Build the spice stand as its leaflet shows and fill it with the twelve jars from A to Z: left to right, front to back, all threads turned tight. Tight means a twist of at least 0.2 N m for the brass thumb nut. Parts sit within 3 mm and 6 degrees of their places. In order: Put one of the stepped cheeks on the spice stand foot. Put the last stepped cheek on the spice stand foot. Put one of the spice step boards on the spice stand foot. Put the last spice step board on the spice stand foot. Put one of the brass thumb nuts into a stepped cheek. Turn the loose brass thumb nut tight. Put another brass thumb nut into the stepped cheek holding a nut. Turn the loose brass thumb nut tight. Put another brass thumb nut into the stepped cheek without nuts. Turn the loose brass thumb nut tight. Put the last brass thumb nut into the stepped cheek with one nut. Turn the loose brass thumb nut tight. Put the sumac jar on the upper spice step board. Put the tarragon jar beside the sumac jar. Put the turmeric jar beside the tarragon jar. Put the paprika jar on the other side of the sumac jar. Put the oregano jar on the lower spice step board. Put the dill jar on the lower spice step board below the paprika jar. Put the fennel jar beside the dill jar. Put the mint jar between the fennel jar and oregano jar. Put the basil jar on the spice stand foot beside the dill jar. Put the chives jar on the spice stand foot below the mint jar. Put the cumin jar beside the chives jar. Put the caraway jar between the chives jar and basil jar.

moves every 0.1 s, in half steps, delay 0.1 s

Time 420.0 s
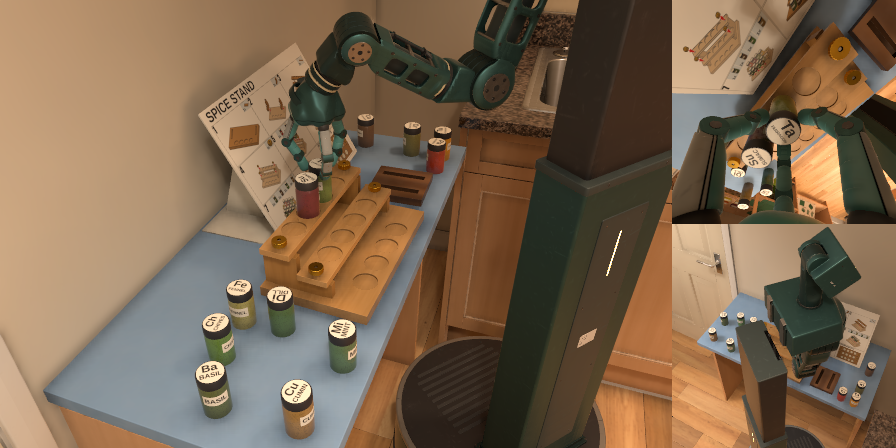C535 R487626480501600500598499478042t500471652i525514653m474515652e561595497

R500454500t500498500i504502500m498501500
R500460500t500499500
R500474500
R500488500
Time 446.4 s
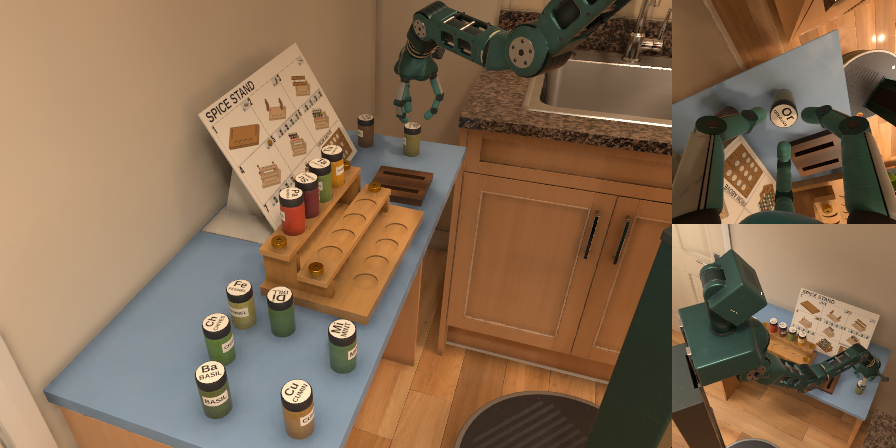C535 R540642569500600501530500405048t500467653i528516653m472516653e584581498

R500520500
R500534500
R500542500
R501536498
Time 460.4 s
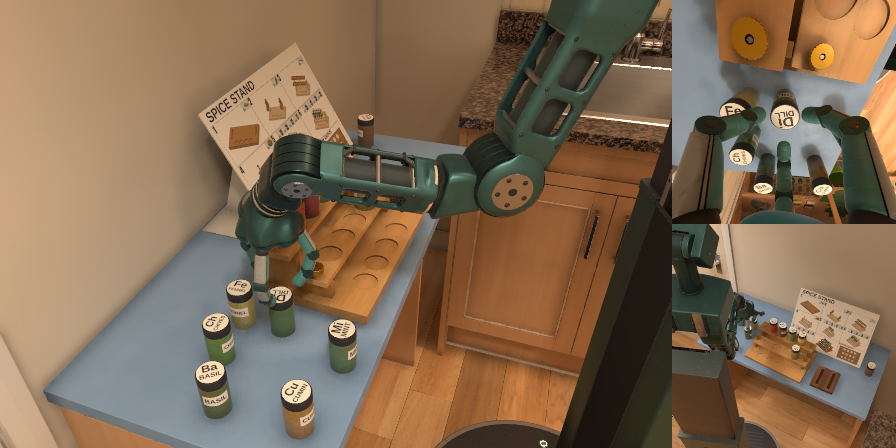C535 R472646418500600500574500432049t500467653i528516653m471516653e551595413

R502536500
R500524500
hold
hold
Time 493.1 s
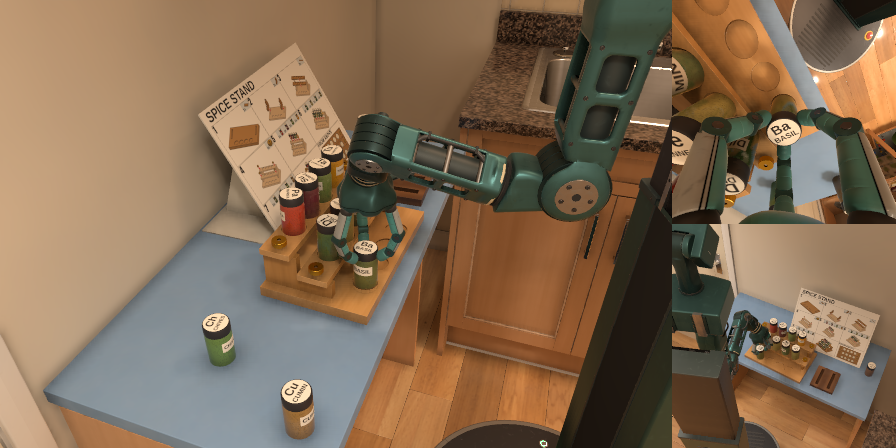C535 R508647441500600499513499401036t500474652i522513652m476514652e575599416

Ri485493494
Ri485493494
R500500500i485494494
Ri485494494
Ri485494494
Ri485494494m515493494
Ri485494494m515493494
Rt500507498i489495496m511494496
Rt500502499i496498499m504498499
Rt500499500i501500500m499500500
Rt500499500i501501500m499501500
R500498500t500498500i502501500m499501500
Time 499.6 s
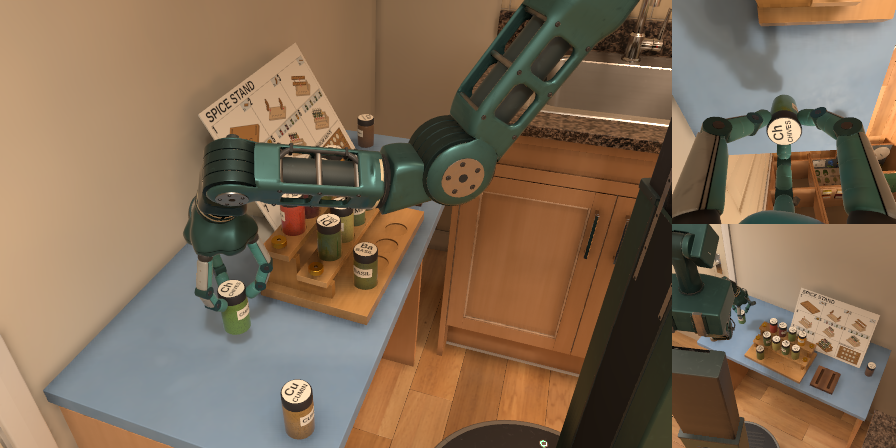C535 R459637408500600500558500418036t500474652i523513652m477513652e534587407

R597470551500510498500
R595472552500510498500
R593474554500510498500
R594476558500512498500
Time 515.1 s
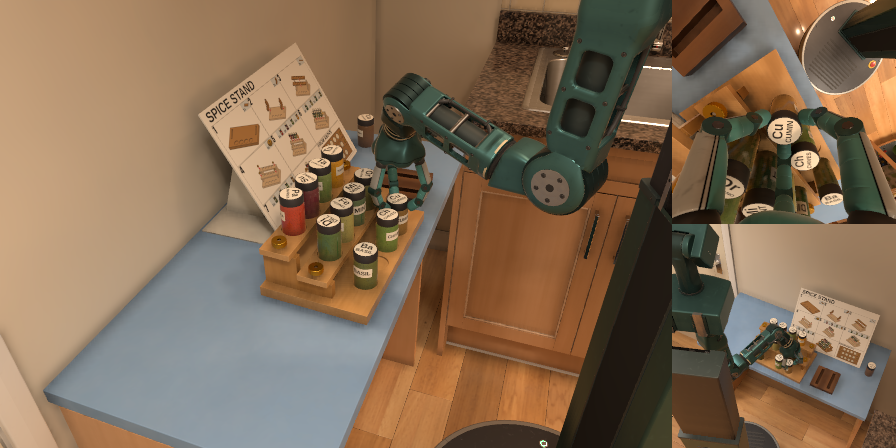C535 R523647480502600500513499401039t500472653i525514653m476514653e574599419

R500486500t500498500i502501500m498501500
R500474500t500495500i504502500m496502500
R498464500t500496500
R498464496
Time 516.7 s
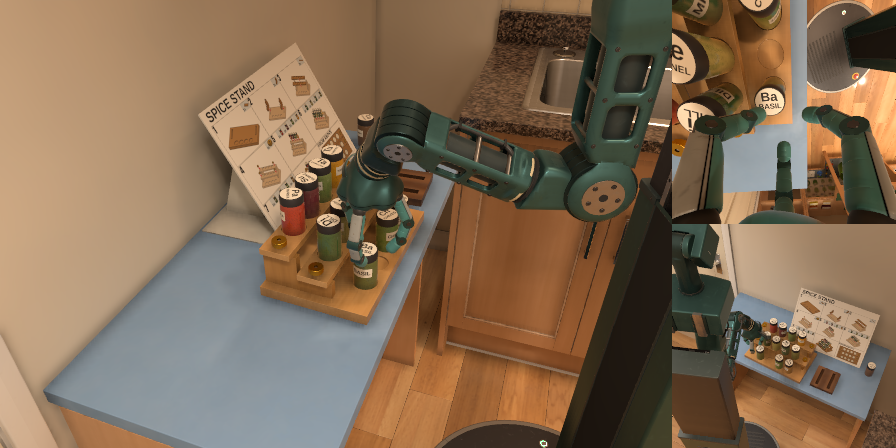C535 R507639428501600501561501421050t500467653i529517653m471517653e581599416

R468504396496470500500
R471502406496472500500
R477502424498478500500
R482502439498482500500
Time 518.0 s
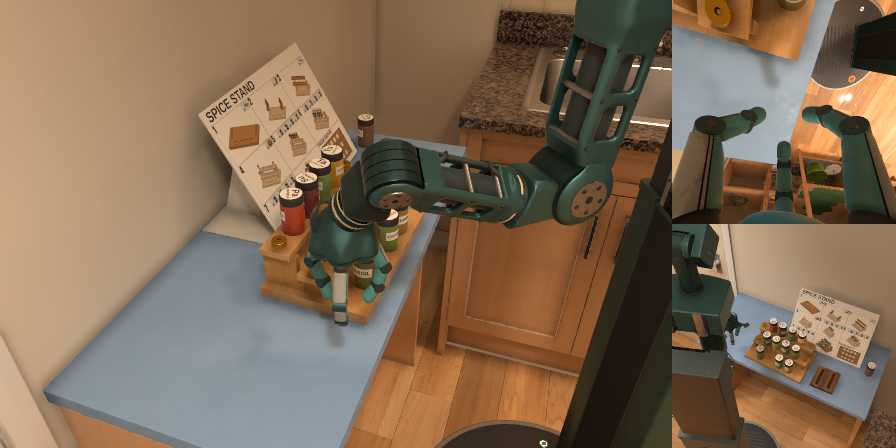C535 R499640403500600500579500439050t500467653i529517653m471517653e573599414

B481500477
R504498504 B470501467
B460501459
B452501449
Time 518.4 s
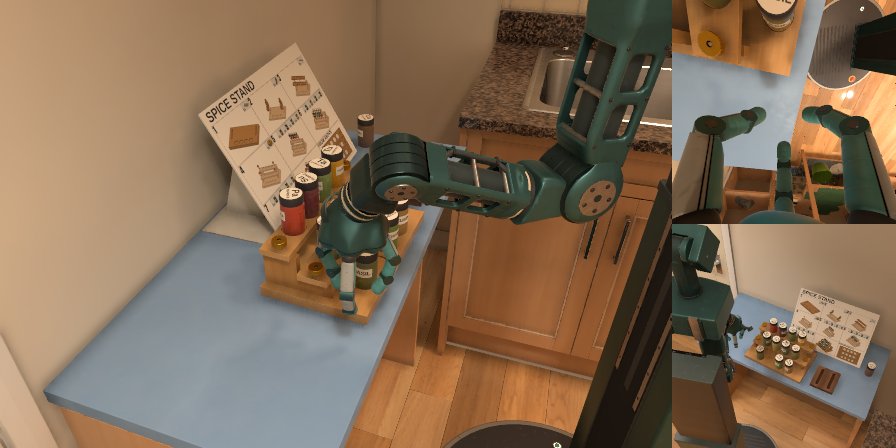C535 R506640412501600500573499432050t500467653i529517653m471517653e584599416

B446502440
B441503430
R500500500 B437503425
B435504422
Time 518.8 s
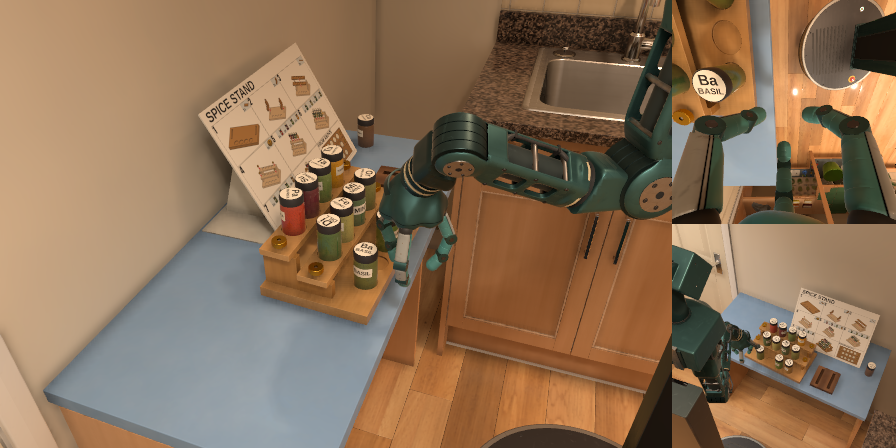C535 R531640426501600500559499419050t500467653i529517653m471517653e608599416

B435504421
B438504423
B442503428
B447503434
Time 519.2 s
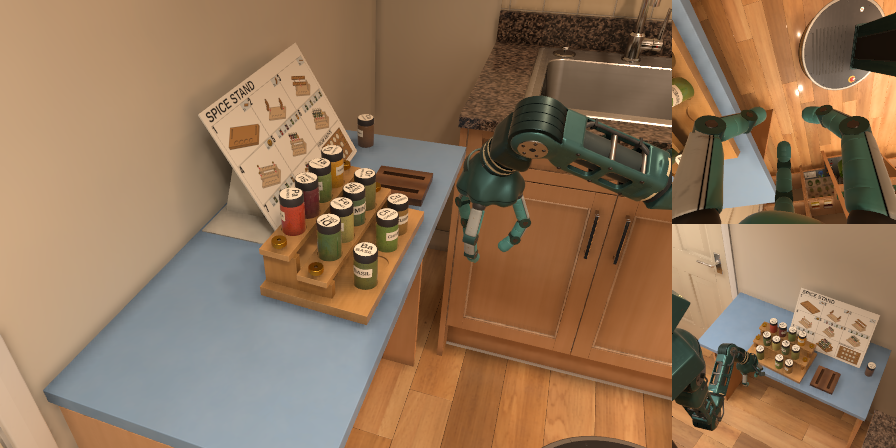C535 R562640438500600500540500408050t500467653i529517653m471517653e634599410

B453502442
R494502499 B461501452
B471501464
B482500475
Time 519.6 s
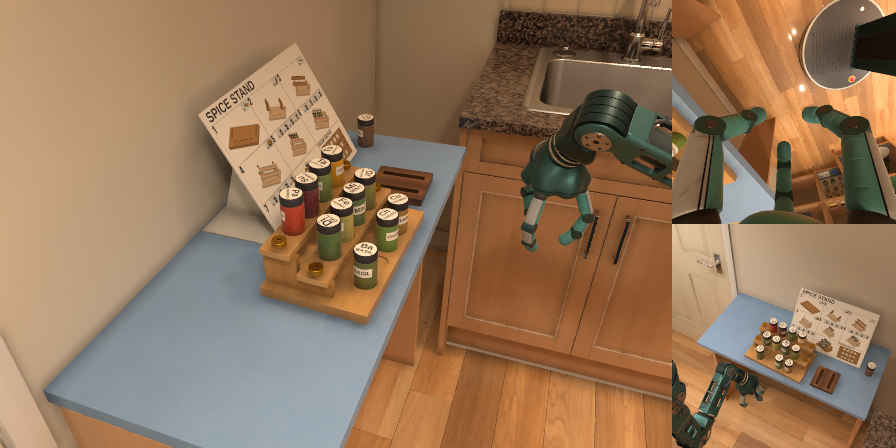C535 R584640441500600500525500403050t500467653i529517653m471517653e649599404

B492500488
R493502501 B503500492
B513500486
B523499475
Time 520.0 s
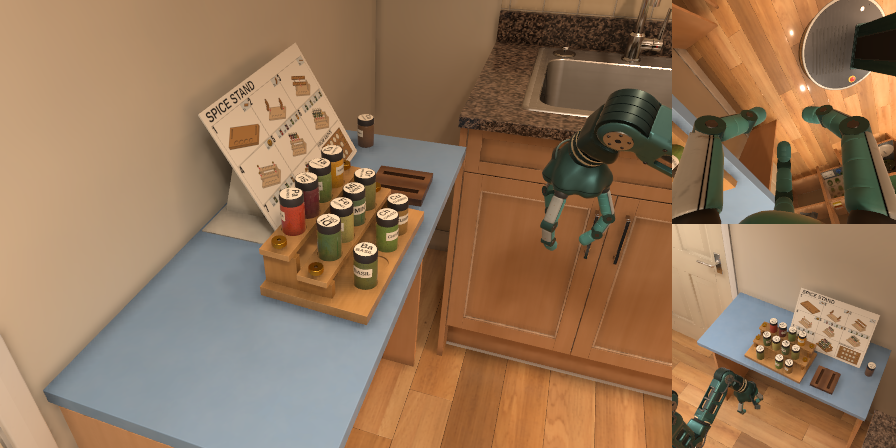C535 R588640441500600500522500402050t500467653i529517653m471517653e651599403

R499502504 B533499464
B542498456
B550497450
R498502506 B557497443
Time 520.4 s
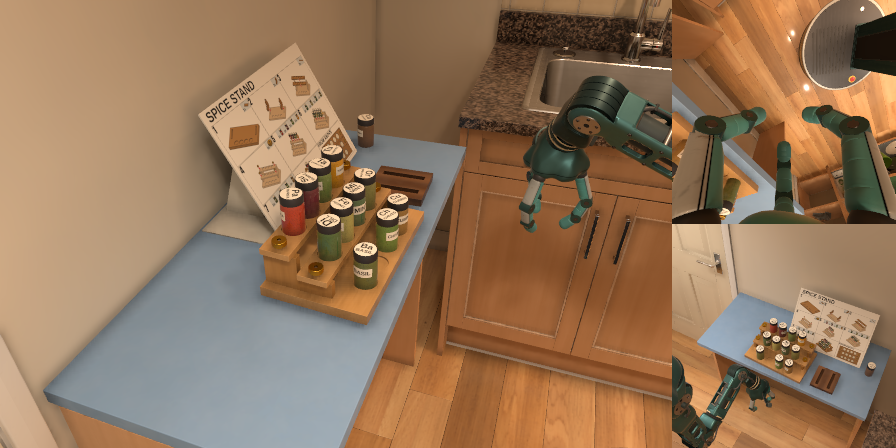C535 R582640460500600500512500401050t500467653i529517653m471517653e640599418

B563496440
B568496435
B571495432
B572495432
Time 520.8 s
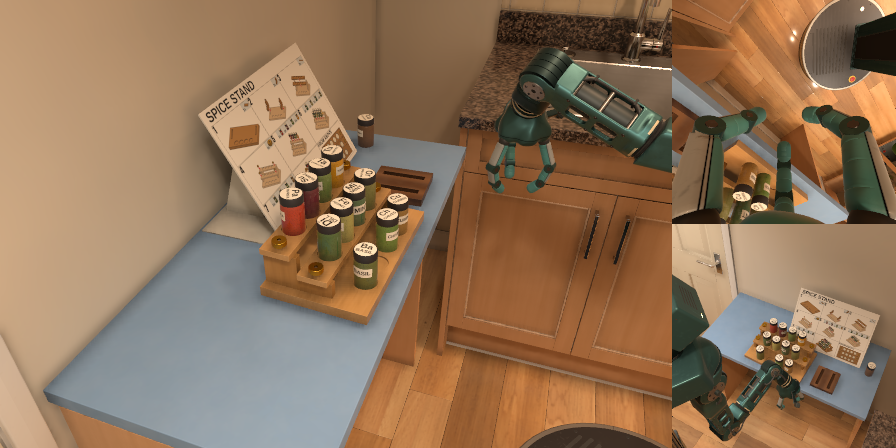C535 R577640493500600500495500400050t500467653i529517653m471517653e627599442

B573495431
B572495434
B570495435
B565496439
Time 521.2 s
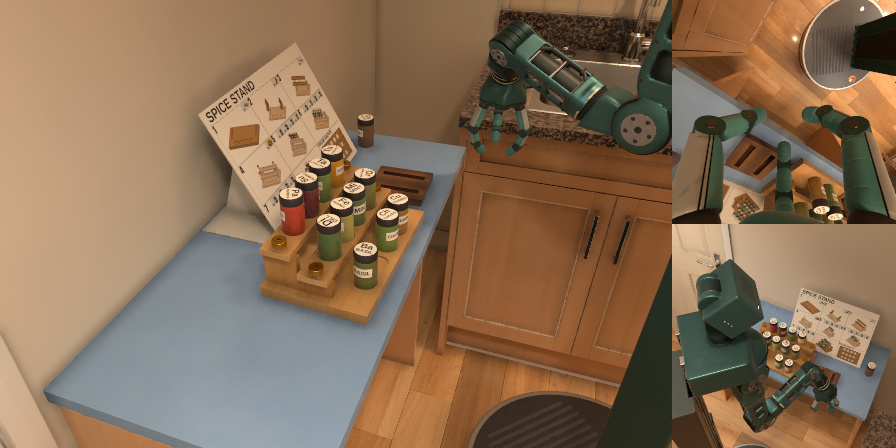C535 R579640531500600500475500403050t500467653i529517653m471517653e617599471

B560496445
B553497451
B546497459
B537498468
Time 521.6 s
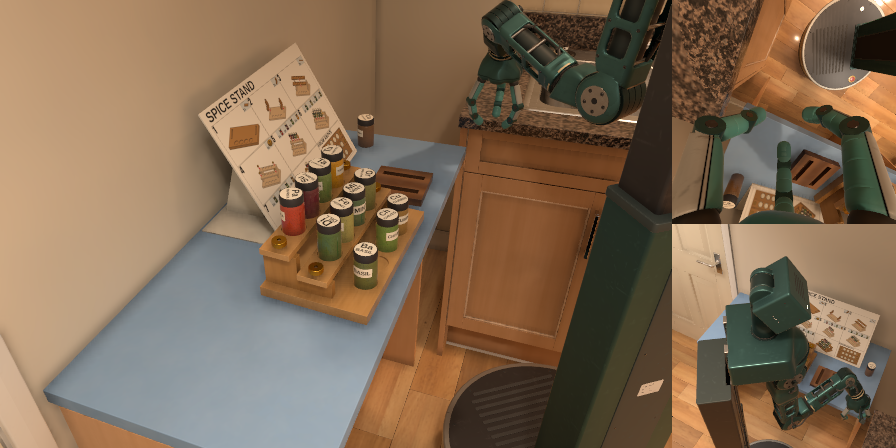C535 R585640558500600499461499408050t500467653i529517653m471517653e615599489

B527498476
B517499486
R499498494
hold
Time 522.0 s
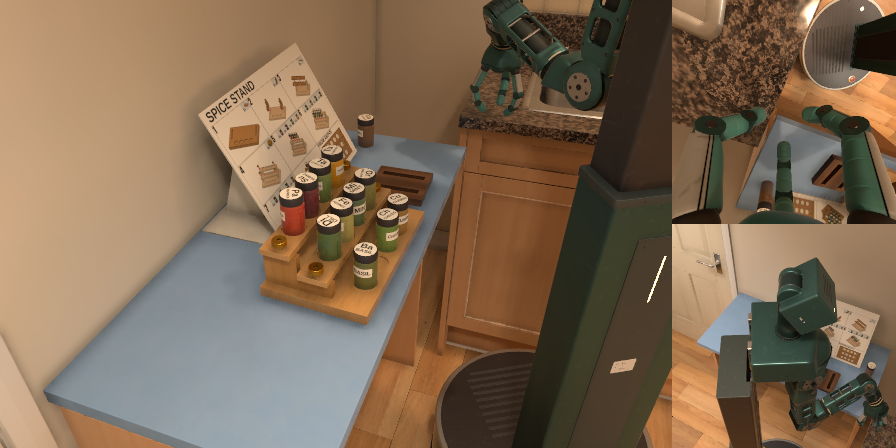C535 R590640573500600499454499411050t500467653i529517653m471517653e614599502

hold
hold
hold
hold
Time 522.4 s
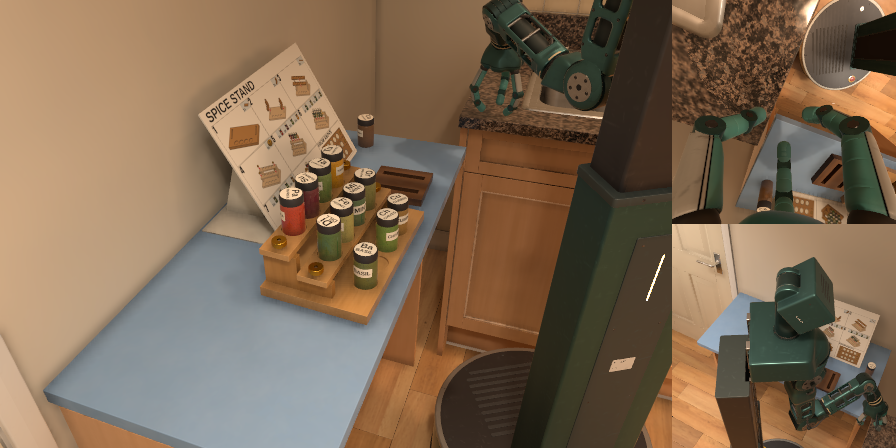C535 R589640572500600500455500411050t500467653i529517653m471517653e614599502

hold
hold
hold
R488500499500498500500
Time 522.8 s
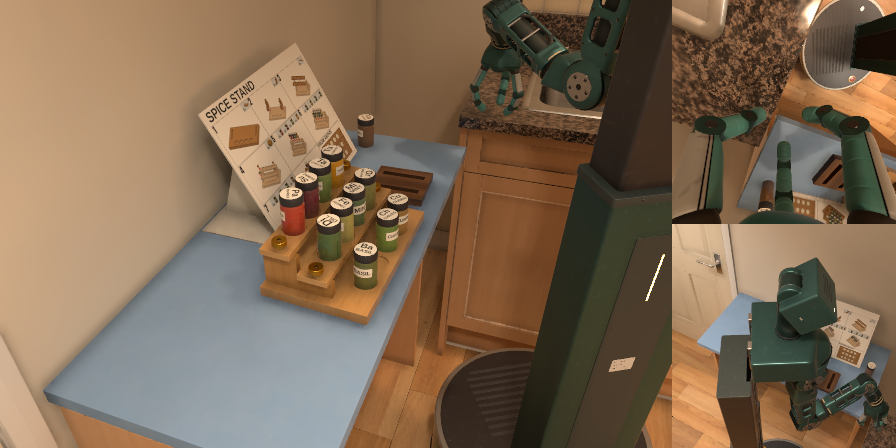C535 R590640572500600500454500411050t500467653i529517653m471517653e614599502

R474500504500494500500
R447500507500488500500
R425500509500484500500
R403498511500478500500
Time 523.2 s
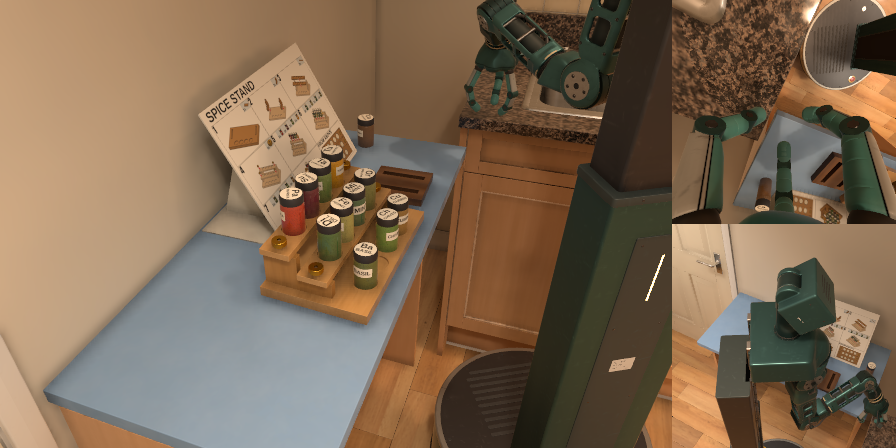C535 R584640573500600500458500409050t500467653i529517653m471517653e612599504

R391498510500476500500
R382500511500474502500
R382500511500474502500
R384498514500474502500
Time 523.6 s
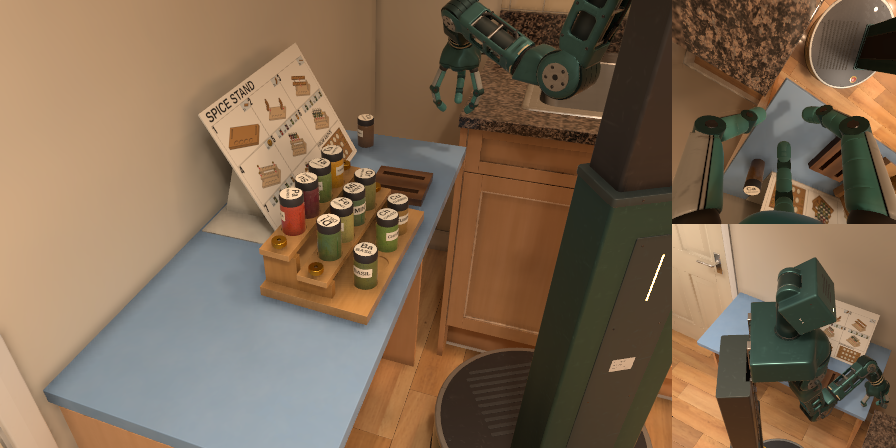C535 R560640576501600500476500403050t500467653i529517653m471517653e599596514

R384498512502474502500
R382498511502474502500
R384500512500476502500
R390500512500476502500
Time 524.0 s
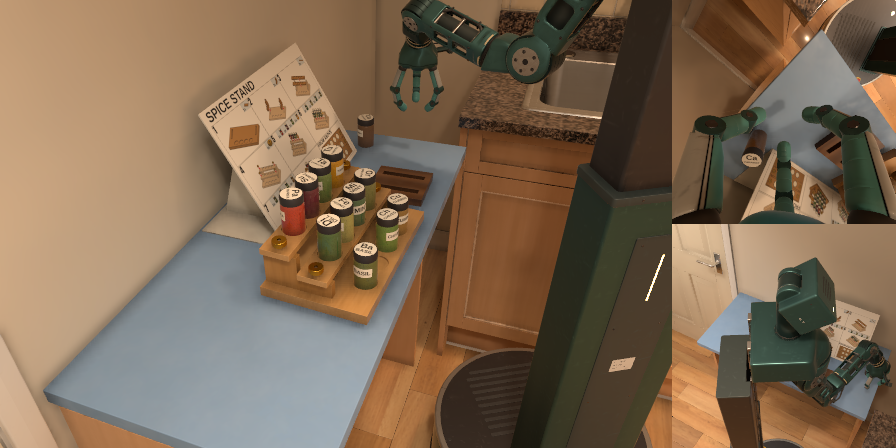C535 R536640579501600500494500400050t500467653i529517653m471517653e584589522

R399500511500478502500
R415502508500480500500
R433506506502484502500
R459510504502490502500
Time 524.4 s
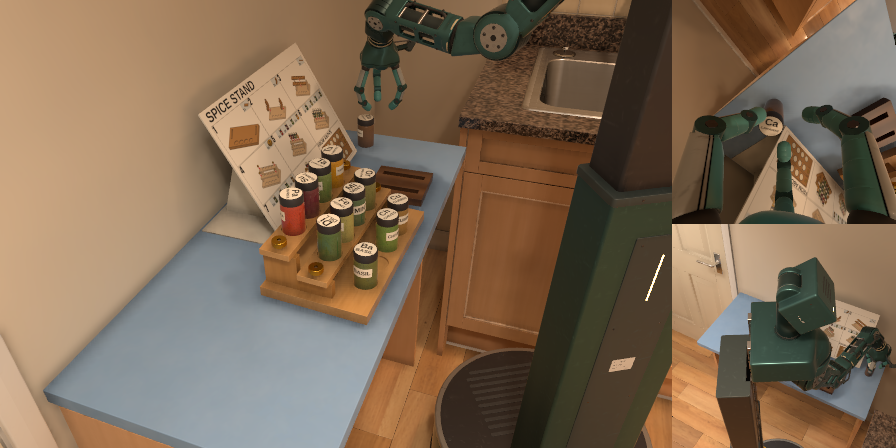C535 R516640581501600499509499400050t500467653i529517653m471517653e571580527

R478512502
R490508501
hold
hold
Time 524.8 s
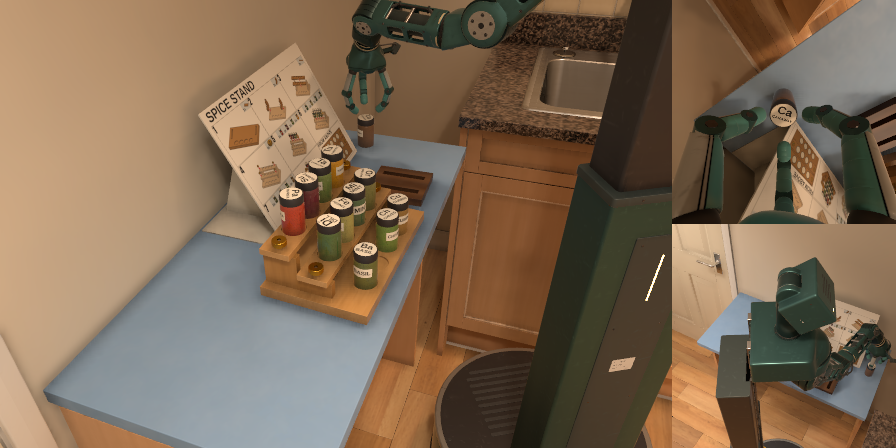C535 R512642582500600500512500401050t500467653i529517653m471517653e569578528

hold
hold
R502510500
R502520500
R500534500
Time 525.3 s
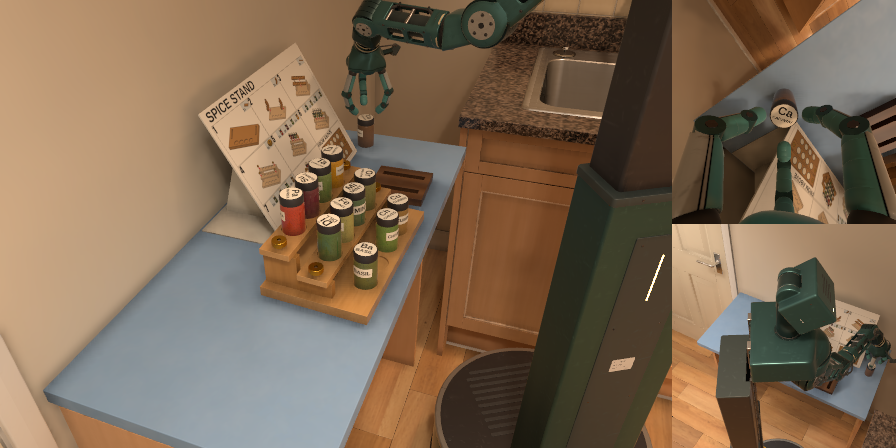C535 R512644582500600500512500401050t500467653i529517653m471517653e569578528

R500542502500498500500
R500536500
R500522500500500500500
R500510500
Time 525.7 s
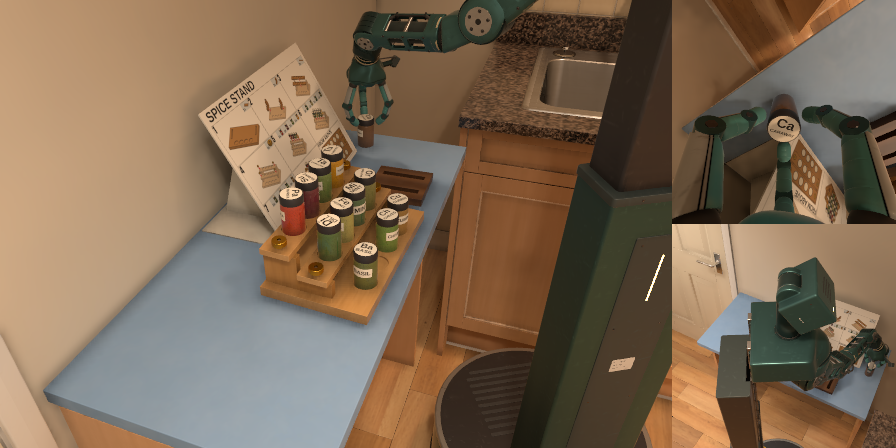C535 R512651582500600500513500401050t500467653i529517653m471517653e567576530

R500504500
hold
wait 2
Rt500505500i495497500m505497500
hold
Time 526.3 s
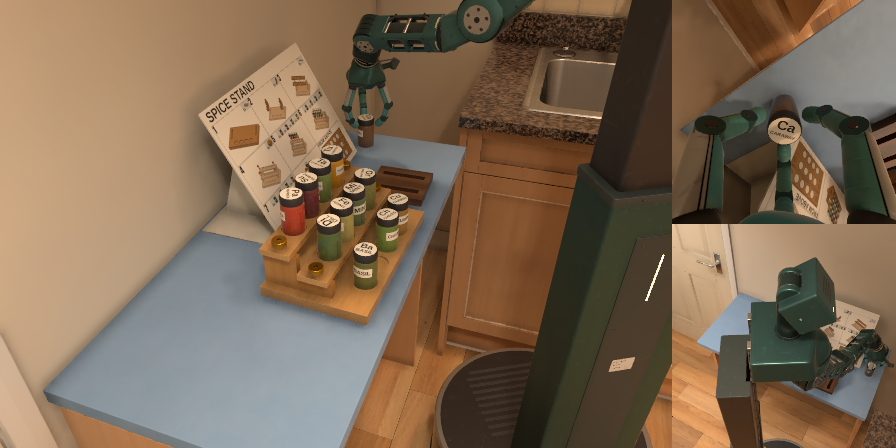C535 R512652582500600500513500401048t500468653i528516653m472516653e567575530

Rt500505500i495497500m505497500
Rt500505500i495497500m505497500
Rt500505500i499499500m501499500
R500498500t500503499i496497498m505497498
R500490500t500506497i490494495m510494495
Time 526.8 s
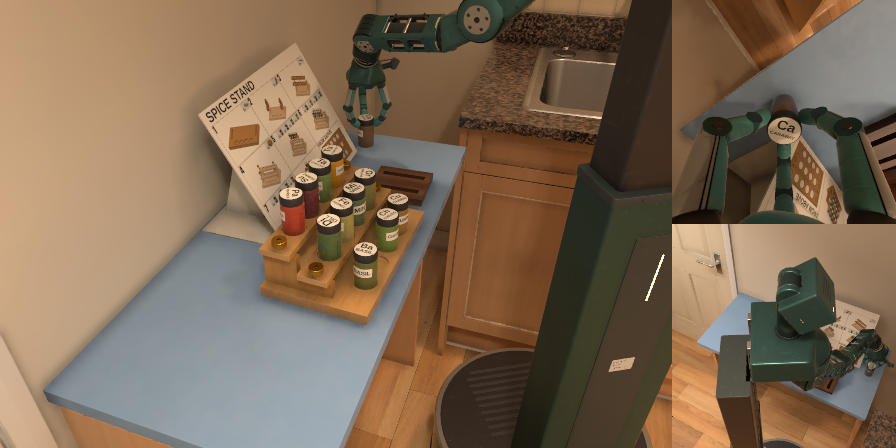C535 R512651582500600500513500401039t500473653i525514654m475514654e567576530

R500476500t500510495i485491493m515491493
R502458498t500511495i485491493m515491493
R507448491
R519448466
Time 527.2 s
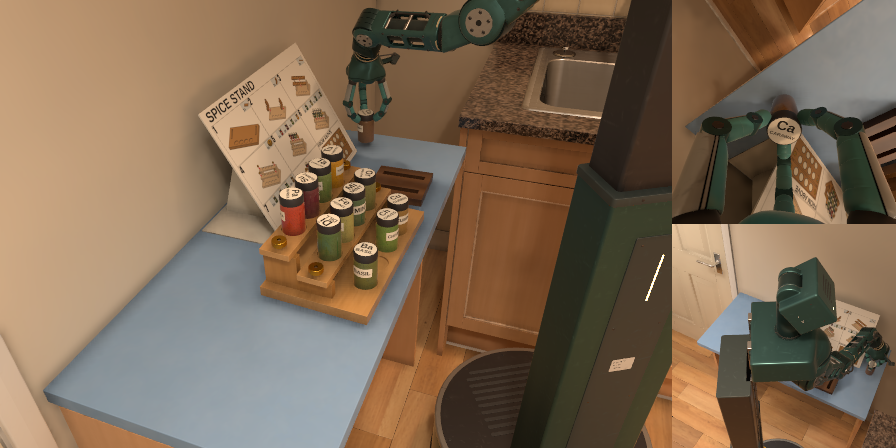C535 R512646582500600500512500401036t500474652i523513652m477513652e569578528

R536454439
R548464416
R555472407
R555480409
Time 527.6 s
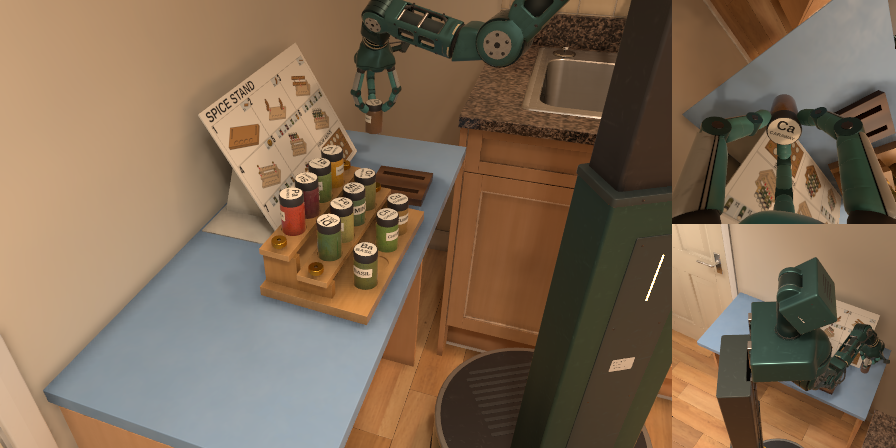C535 R519637569500600501513501401036t500474652i523513652m477513652e580589517

R548482418
R536488435
R529490448500500500500
R531490449501500506500
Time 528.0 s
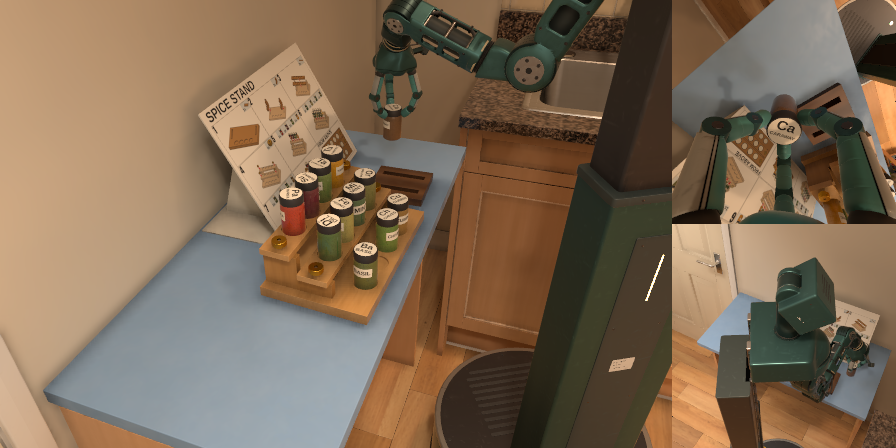C535 R528633553500600501513501401036t500474652i523513652m477513652e589594509

R538488437505500511500
R547486420507500515500
R555482407506500519500
R557480399504500520500
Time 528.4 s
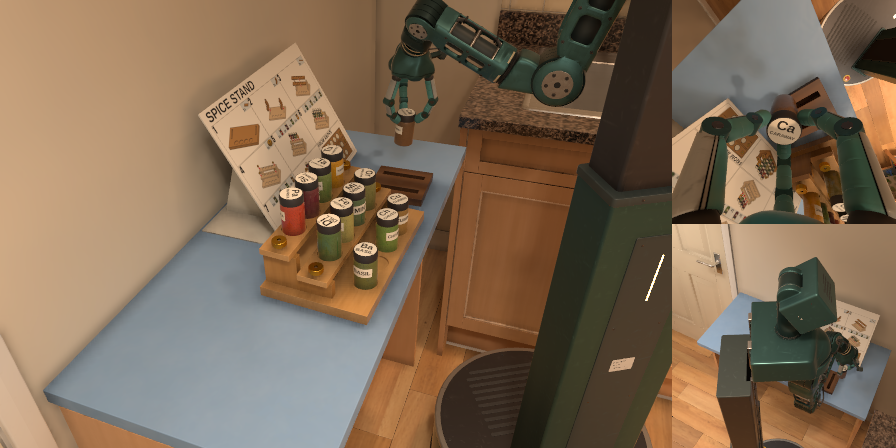C535 R535631539491599505512506401036t500474652i523513652m477513652e605599500

R554480396502500522500
R546482396500500522500
R538484395496498522500
R526486396492498519500
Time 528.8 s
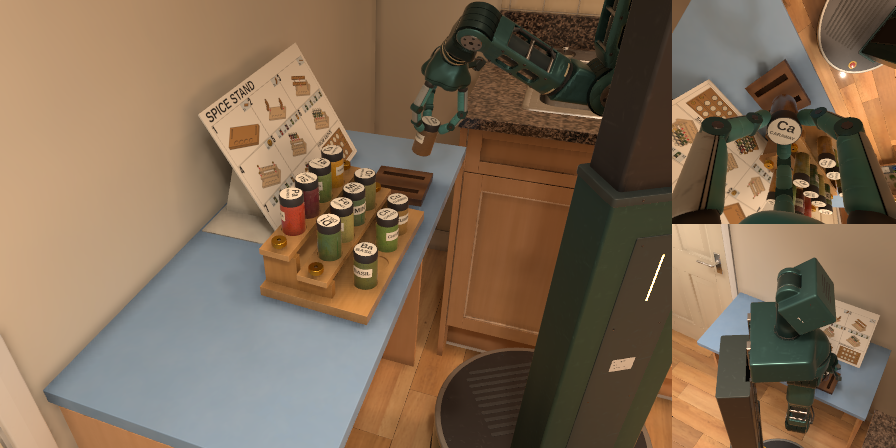C535 R544627520477597508511510401036t500474652i523513652m477513652e620599497

R515488401489498515500
R500490410487498511500
R489494421487498507500
R474496429488498505500
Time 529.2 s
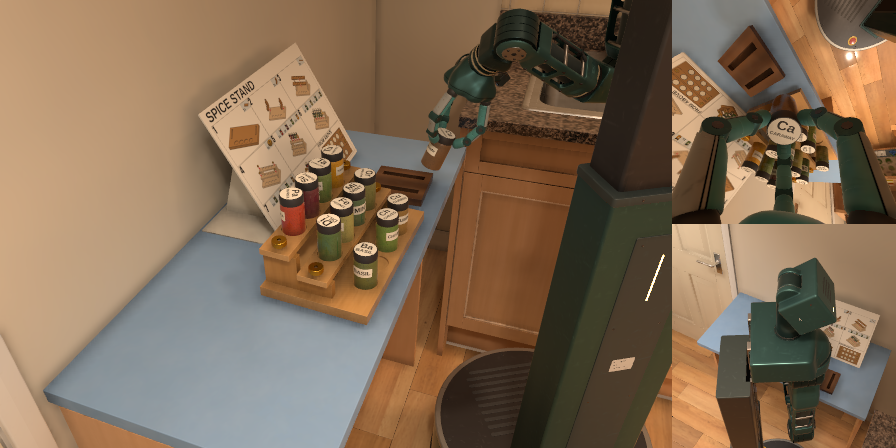C535 R547624498465594501511506401036t500474652i523513652m477513652e624599500

R464498432488498505500
R452498431490498503500
R442500426490498503500
R431500419490498501500
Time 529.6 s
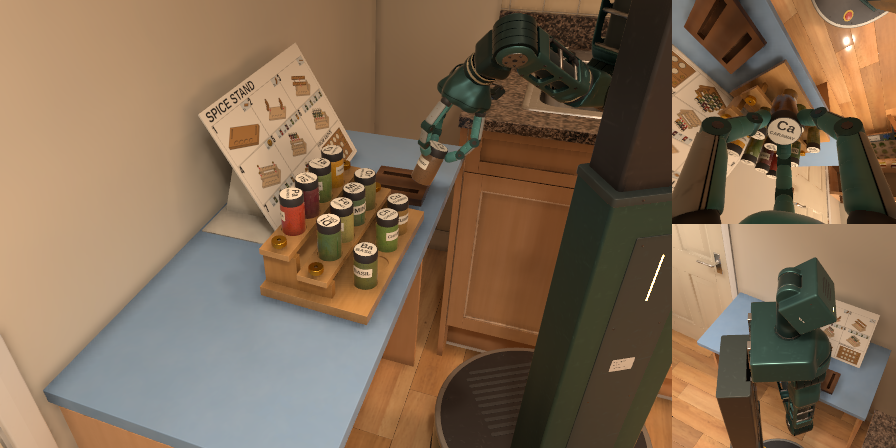C535 R540624486462592495512500401036t500474652i523513652m477513652e617599498

R427500415490498499500
R427500415492498499500
R433502422492498499500
R446504435494498497500
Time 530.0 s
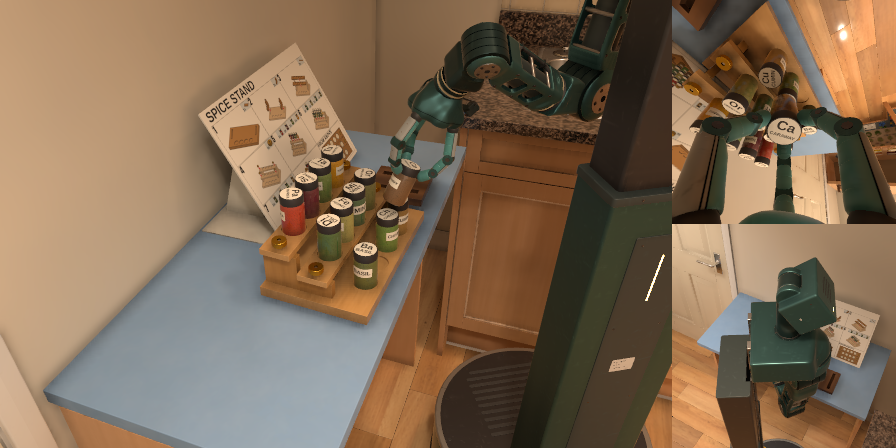C535 R524624467462592488514493401036t500474652i523513652m477513652e598597486

R460508450
R473510467501498494500
R480512478503500488500
R480522480506500480500
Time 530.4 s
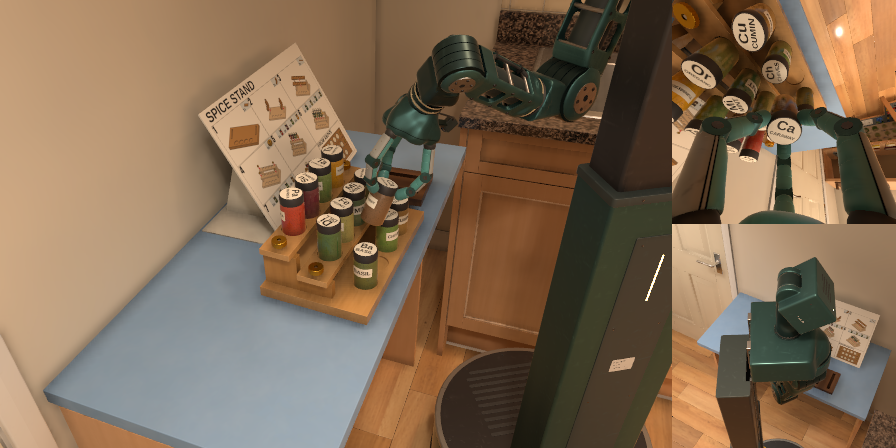C535 R516626457466593487514491401036t500474652i523513652m477513652e589593480

R480536478511500473500
R485546485513500467500
R493550491513500467500
R496548498511500473500
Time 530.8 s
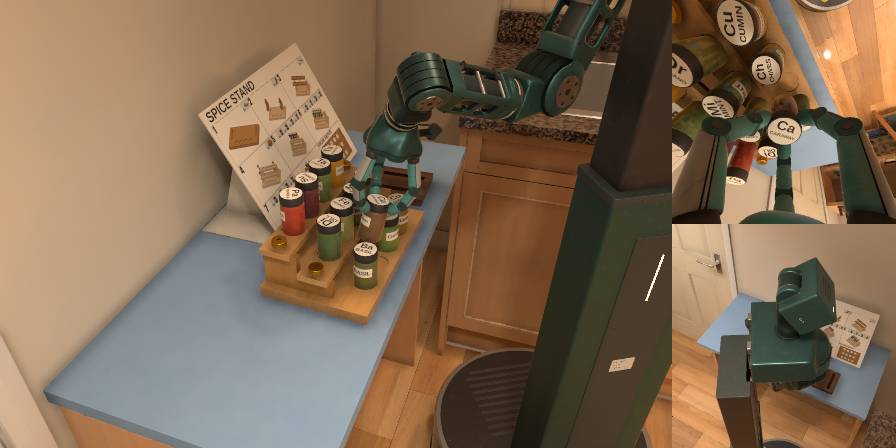C535 R513634454486599494513496401036t500474652i523513652m477513652e577586473

R498540500510500479500
R502526502507500487500
R502516500503500492500
hold
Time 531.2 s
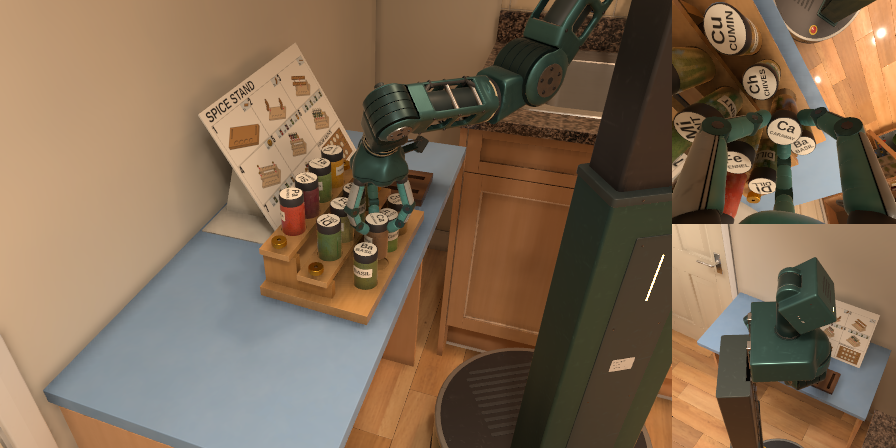C535 R513642454499600500512500401036t500474652i523513652m477513652e572582470

hold
hold
hold
hold
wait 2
